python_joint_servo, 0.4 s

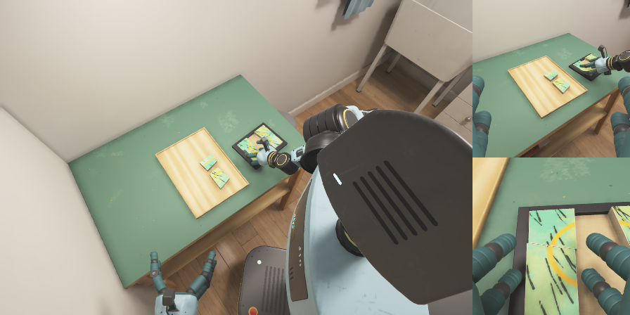R joints -51 35 -4 100 124 40 29, 247 -480 43, 61 -52 -60, -66 -75 -1, 60, tips 19 -38 131, 19 38 131, -19 37 131, -19 -36 131. L joints -5 44 -9 137 93 -58 44, 353 53 389, 16 -92 -34, -98 -17 0, 112, tips 19 66 131, 19 -66 131, -19 -66 131, -19 66 131. Torso joints 860. Base. Camera 212 131 1047, 9 -49 -87, -99 -17 -1
right.servo_j([-0.886, 0.618, -0.061, 1.739, 2.164, 0.696, 0.501])
right.gripper.move(0.060)
right.move_thumb(0.019, -0.038, 0.131)
right.move_index(0.019, 0.038, 0.131)
right.move_middle(-0.019, 0.037, 0.131)
right.move_ring(-0.019, -0.036, 0.131)
left.servo_j([-0.096, 0.775, -0.159, 2.386, 1.619, -1.010, 0.775])
left.gripper.move(0.112)
left.move_thumb(0.019, 0.066, 0.131)
left.move_index(0.019, -0.066, 0.131)
left.move_middle(-0.019, -0.066, 0.131)
left.move_ring(-0.019, 0.066, 0.131)
torso.move(0.860)
base.move(0.000, 0.000, 0.000)

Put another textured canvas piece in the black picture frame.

right.servo_j([-0.954, 0.655, -0.022, 1.832, 2.218, 0.712, 0.460])
right.move_middle(-0.019, 0.038, 0.131)
right.move_ring(-0.019, -0.037, 0.131)
